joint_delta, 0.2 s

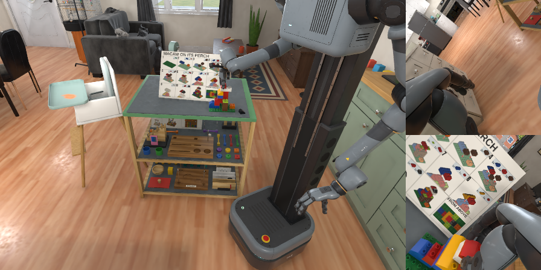R joints -46 14 3 117 -16 -88 111, 142 -484 965, -4 2 -100, -44 -90 0, 25, tips 16 23 123, 25 65 125, 6 65 124, -14 43 57. L joints -28 23 -46 55 42 30 -40, 112 261 684, 20 14 -97, -85 52 -10, 96, tips 17 13 122, 29 -106 123, 6 -107 125, -18 -107 121. Torso joints 920. Base. Camera 822 603 1520, -37 -72 -59, -90 44 2

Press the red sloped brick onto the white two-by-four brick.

R498498500507499497498485t504532489i499482494m500486494r500500500 L499501501503500498499500i500500500m500500500 B500500500
